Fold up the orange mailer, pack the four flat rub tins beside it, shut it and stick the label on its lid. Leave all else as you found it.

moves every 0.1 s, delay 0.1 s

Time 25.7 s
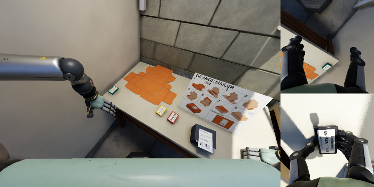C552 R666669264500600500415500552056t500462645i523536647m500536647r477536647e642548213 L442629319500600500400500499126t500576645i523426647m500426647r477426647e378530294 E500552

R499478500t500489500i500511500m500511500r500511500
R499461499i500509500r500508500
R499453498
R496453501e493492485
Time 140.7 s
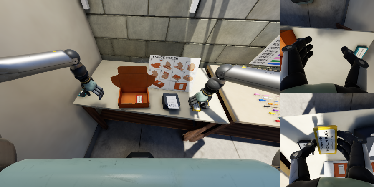C553 R604650346500600501401500513051t500464645i523533647m500533647r477533647e633549286 L415642360500600500401500516081t500550645i523452647m500451647r477451647e380544299 E500552

R454476509500498500500e481485525
R443491510
R439498510499498500500
R439499511500497500500
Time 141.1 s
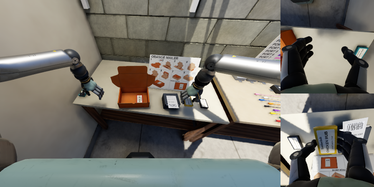C553 R583641350500600500401500510051t500464645i523533647m500533647r477533647e627543294 L415642360500600500401500516081t500550645i523452647m500451647r477451647e381544299 E500552

R439500510
R440499510500498500500e459500534
R439499510500497501500e452493533
R439499511e450491529
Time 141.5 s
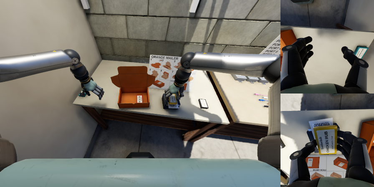C553 R555642355500600500400500506051t500464645i523533647m500533647r477533647e610544309 L415642360500600500401500516081t500550645i523452647m500451647r477451647e381544299 E500552

R439500510500498500500e448497526
R441499510500498500500e448501522
R440499510501498501500
R440499510501497501500
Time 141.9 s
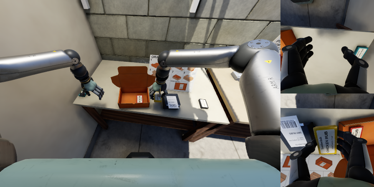C553 R528642360500600500400500503051t500464645i523533647m500533647r477533647e588542320 L416642359500600500401500516081t500550645i523452647m500451647r477451647e381544299 E500552

R441500510
R440499511501498500500
R442499510500498500500
R446499509500498500500e437506497
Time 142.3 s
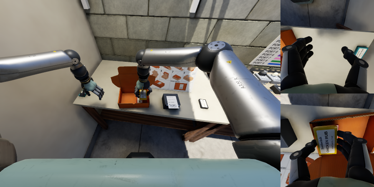C553 R502642364500600500400500500051t500464645i523533647m500533647r477533647e562545325 L416642359500600500401500516081t500550645i523452647m500451647r477451647e381544299 E500552

R455499507501498501500e446503493
R464498506501498501500e455506492
R470498505
R473499504501499500500
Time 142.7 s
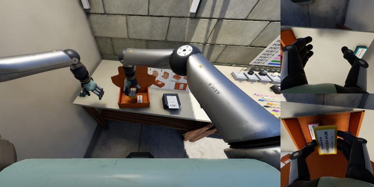C553 R482642368500600499400500497051t500464645i523533647m500533647r477533647e539546323 L416642359500600500401500516081t500550645i523452647m500451647r477451647e381544299 E500552

R483500502
hold
hold
hold
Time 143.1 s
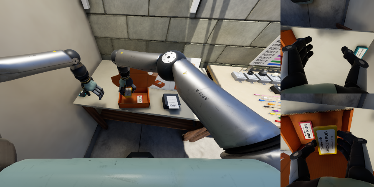C553 R476642369500600500400500496051t500464645i523533647m500533647r477533647e528549319 L416642359500600500401500516081t500550645i523452647m500451647r477451647e382544299 E500552

hold
hold
hold
R503499497
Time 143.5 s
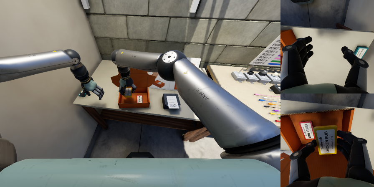C553 R476642369500600500400500496051t500464645i523533647m500533647r477533647e528549319 L416642359500600500401500516081t500550645i523452647m500451647r477451647e381544299 E500552

hold
hold
hold
hold
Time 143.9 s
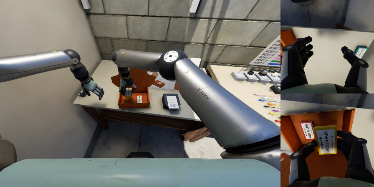C553 R476642369500600500400500496051t500464645i523533647m500533647r477533647e529549320 L416642359500600500401500516081t500550645i523452647m500451647r477451647e381544299 E500552

R501513497
R501529497
R502535497
R502533497
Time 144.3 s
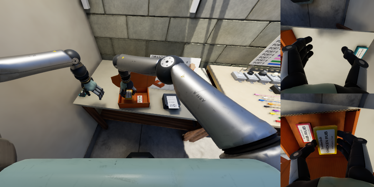C553 R476651369500600500400500496051t500464645i523533647m500533647r477533647e527553319 L416642359500600500401500516081t500550645i523452647m500451647r477451647e381544299 E500552

R501533497
R501532497
R502522497
R502511498
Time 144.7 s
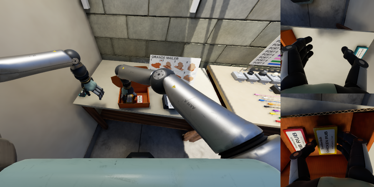C553 R476666368500600500400500496051t500464645i523533647m500533647r477533647e523564316 L416642359500600500401500516081t500550645i523452647m500451647r477451647e381544299 E500552

R502504498
R502502497
R502500498
hold
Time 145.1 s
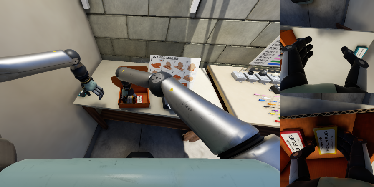C553 R476668368500600500400500496051t500464645i523533647m500533647r477533647e522567315 L416642359500600500401500516081t500550645i523452647m500451647r477451647e381544299 E500552

hold
Rt500506499i500497499m500497499r500497499
R502498497t500501500i500499500m500499500r500499500
Rt500499500i500501500m500501500r500501500
R502498498
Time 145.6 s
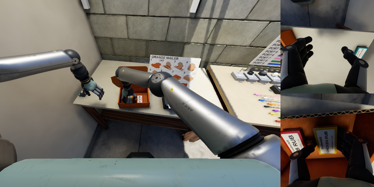C553 R476668368500600500400500496053t500463645i523533647m500533647r477533647e522567315 L416642359500600500401500516081t500550645i523452647m500451647r477451647e381544299 E500552

Rt500499500i500501500m500501500r500501500
Rt500499500i500502500m500502500r500502500
R502497497t500495500i500505500m500505500r500505500
R502493498t500491500i500509500m500509500r500509500
R502477498t500489500i500511500m500511500r500511500
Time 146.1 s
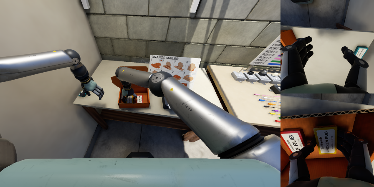C553 R476668368500600500400500496057t500461645i523535647m500536647r477536647e522567315 L416642359500600500401500516081t500550645i523452647m500451647r477451647e381544299 E500552

R502460497t500490500i500511500m500511500r500511500
R504451498t500494500
R509453497e516467508
R528464497499501500500t500499500e533470511
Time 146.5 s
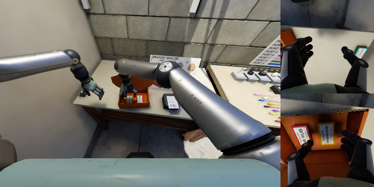C553 R476653368500600501400500496079t500450645i523547647m500547647r477548647e528556319 L416642359500600500401500516081t500550645i523452647m500451647r477451647e381544299 E500552

R548478496499502500500
R560491495500502500500
R565497495500502500500
R566499495499502500500
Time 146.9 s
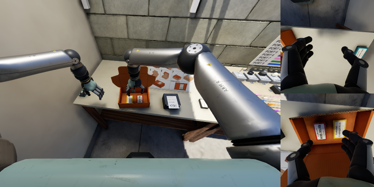C553 R494642367500600501400500498081t500450645i523549647m500549647r477549647e551545325 L416642359500600500401500516081t500550645i523452647m500451647r477451647e382544299 E500552

R563499495499502500500e555493496
R564499495500502500500
R565499495500502500500
R565500495499502500500
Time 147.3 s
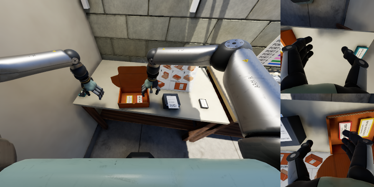C553 R522642366500600501400500501081t500450645i523549647m500549647r477549647e577542323 L416642359500600500401500516081t500550645i523452647m500451647r477451647e381543299 E500552

R566500495499502500500
R565500495500502500500e541497482
R565499495500503499500e539497480
R564499495e535497479
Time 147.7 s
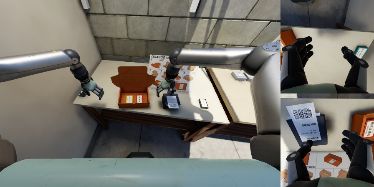C553 R550642365499600500400499505081t500450645i523549647m500549647r477549647e599542316 L415642359500600500401500516081t500550645i523452647m500451647r477451647e381544299 E500552

R563500495500502500500
R564499496500503500500
R565499496
R564500495500502500500e522500480
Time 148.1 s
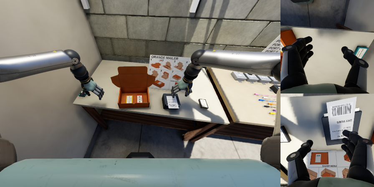C553 R579642363500600500400500509081t500450645i523549647m500549647r477549647e615541305 L416642359500600500401500516081t500550645i523452647m500451647r477451647e381544299 E500552

R563500495500502500500
R563498496500502499500
R562500496500502499500
R558505496500502500500
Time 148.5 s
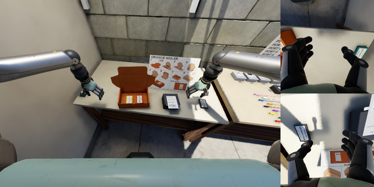C553 R607643362500600500401500511081t500450645i523549647m500549647r477549647e625542296 L415642360500600500401500516081t500550645i523452647m500451647r477451647e380544299 E500552

R551511495500502500500
R542519496
R530523498
R517515498
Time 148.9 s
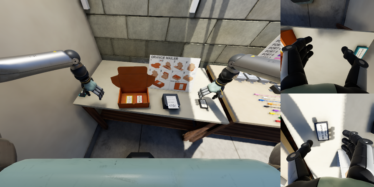C553 R630648361499600500401499514081t500450645i523549647m500549647r477549647e628546292 L415642360500600500401500516081t500550645i523452647m500451647r477451647e380544299 E500552

R504503499
hold
hold
R499499499
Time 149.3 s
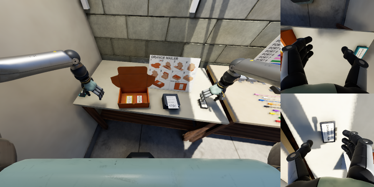C553 R635652361499600500401499514081t500450645i523549647m500549647r477549647e628548293 L415642360500600500401500516081t500550645i523452647m500451647r477451647e380544299 E500552

hold
R498500500
R497499500
hold
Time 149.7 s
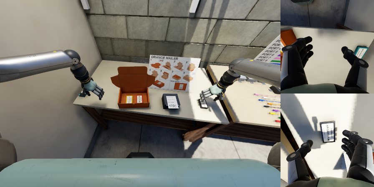C553 R634652361500600500401500514081t500450645i523549647m500549647r477549647e627548293 L415642360500600500401500516081t500550645i523452647m500451647r477451647e380544299 E500552

hold
hold
R498513499t500503500i500498500m500498500r500498500e497514505
R497527499500499500500t500507500i500494500m500495500r500494500e495523508
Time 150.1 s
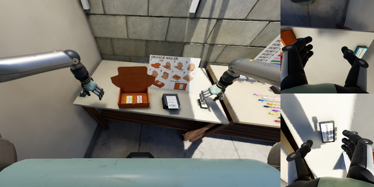C553 R634653362500600500401500514081t500450645i523549647m500549647r477549647e628548293 L415642360500600500401500516081t500550645i523452647m500451647r477451647e381544299 E500552

R498532498t500510500i500491500m500491500r500491500
R498528499t500510500i500489500m500489500r500489500
R499522499t500508500i500488500m500488500r500488500
R499513499t500506500i500495500m500495500r500495500
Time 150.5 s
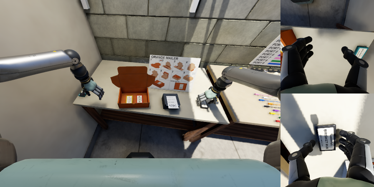C553 R633666361500600500401500513063t500459645i523539647m500539647r477539647e625557295 L415642360500600500401500516081t500550645i523452647m500451647r477451647e380544299 E500552

R499505498i500495500m500495500r500495500
Rt500505500i500497500m500496500r500496500
R500499499t500502500i500499500m500499500r500499500
Rt500507498i500497499m500497499r500497499
Rt500515497i500493499m500493499r500494499
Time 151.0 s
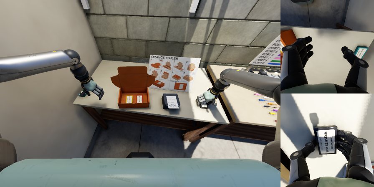C553 R633669361500600500401500513054t500462645i523534647m500534647r477534647e625559296 L415642360500600500401500516081t500550645i523452647m500451647r477451647e380544299 E500552

Rt500518495i500491498m500491498r500491498
Rt500516496
Rt500516497i500490499m500490499r500490499
Rt500515498m500491499r500491499
Rt500514498i500491499
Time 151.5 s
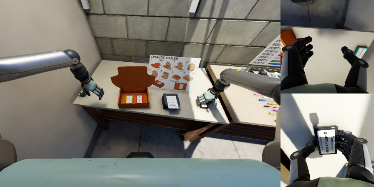C553 R633669361500600500401500513051t500465645i523533647m500533647r477533646e625559296 L415642360500600500401500516081t500550645i523452647m500451647r477451647e380544299 E500552

Ri500492499m500492499r500492499
R500498498t500513498i500493499m500493499r500493499
Rm500494499r500494499
Rt500512498i500494499
